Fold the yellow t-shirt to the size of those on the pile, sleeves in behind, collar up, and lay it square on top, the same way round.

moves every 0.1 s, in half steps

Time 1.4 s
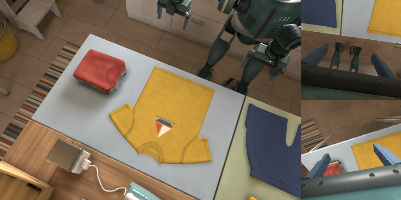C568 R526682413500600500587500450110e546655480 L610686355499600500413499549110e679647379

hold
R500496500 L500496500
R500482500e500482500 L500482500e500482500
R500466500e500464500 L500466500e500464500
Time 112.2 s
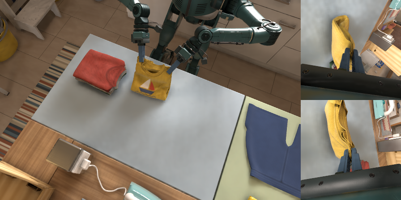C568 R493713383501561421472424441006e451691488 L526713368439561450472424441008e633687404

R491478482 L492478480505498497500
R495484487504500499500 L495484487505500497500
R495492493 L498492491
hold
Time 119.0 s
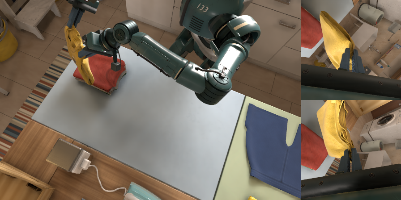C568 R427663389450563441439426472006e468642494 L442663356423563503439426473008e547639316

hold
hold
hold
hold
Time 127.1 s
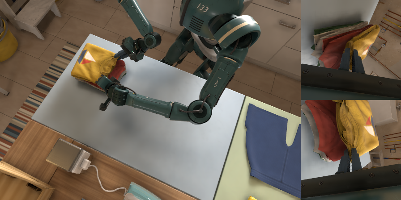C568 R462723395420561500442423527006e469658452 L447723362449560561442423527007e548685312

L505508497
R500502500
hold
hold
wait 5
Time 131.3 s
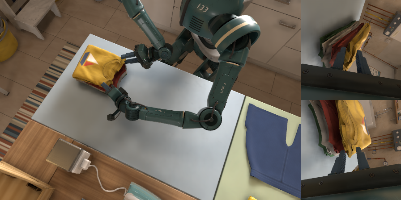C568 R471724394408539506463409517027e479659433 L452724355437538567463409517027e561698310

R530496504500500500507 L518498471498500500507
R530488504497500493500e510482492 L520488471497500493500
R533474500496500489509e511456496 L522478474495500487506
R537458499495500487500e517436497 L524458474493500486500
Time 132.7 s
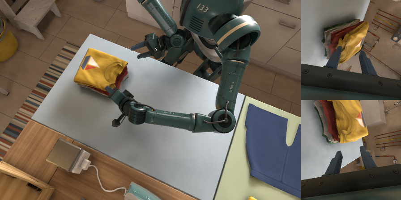C568 R485711394415552502450417523045e486639433 L461711343444553564449417524045e567685303

R500502500
hold
hold
hold
R508488500499490496510 L508490491498510498511
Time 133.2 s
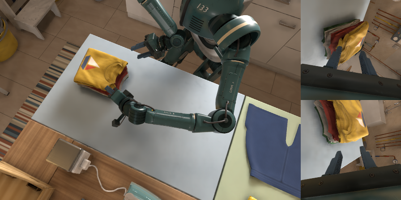C568 R485711394415552502450417523045e486639433 L461711343444553564449417524045e567685303

R517476497498482491521 L518478481497518493522
R525464497498478491500 L526464473495520493500
R530458494500478492520e505456526 L531460469493520493524
R534454493500478492500e509454526 L534456464493520493500
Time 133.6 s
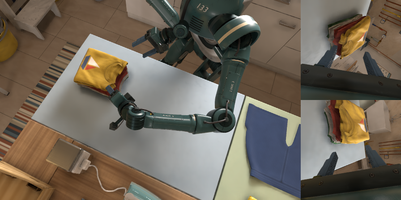C568 R490704393419557489442420516075e486633438 L466705338455557569449421533072e565681303

R536452493498478491513 L535454460495520493516
R536452493498478491500 L535454460495520493500
R534452493498478491513 L536454462495520493513
R532454492500478492500 L534456464493520493500e487468502
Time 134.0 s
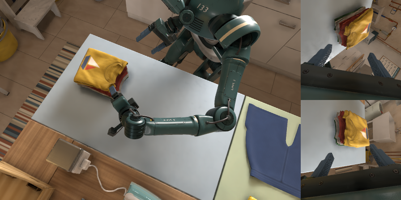C568 R498694391425562476435424508097e486626444 L474695330468562572451424543097e563676303

R530458494500478492513 L529460467493520493513e481468504
R524466495498478491500 L524468474495520493500e474474507
R517476495498480491500 L518478481495518493500e474476507
R509488498499488494500 L510488490497512495500e485484505
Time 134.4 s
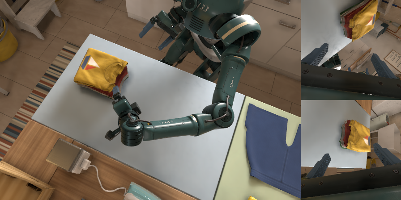C568 R503687390434566464430429498110e483623451 L479688324482566573454429553110e559670304

Le493494503
hold
hold
hold
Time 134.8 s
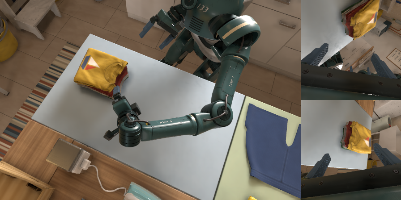C568 R503686390435567462429429496110e483623453 L480687324484566573455429554110e558669304

R500500500
hold
L500502500
hold
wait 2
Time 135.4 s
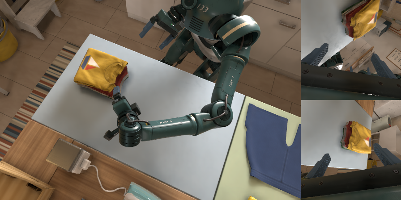C568 R503686390435567463429429496110e483623452 L480687324484566573455429554110e558669304

hold
hold
hold
hold
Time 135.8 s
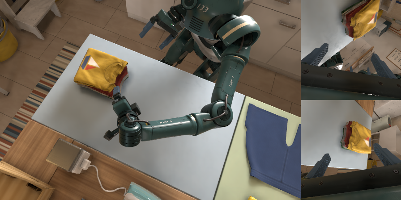C568 R504686390435567463429429496110e483623452 L480687324484566573455429554110e558669304

hold
hold
hold
hold
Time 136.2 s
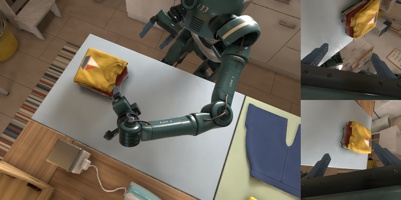C568 R504686390435567463429429496110e483623452 L480687324484566573455429554110e558669304

done
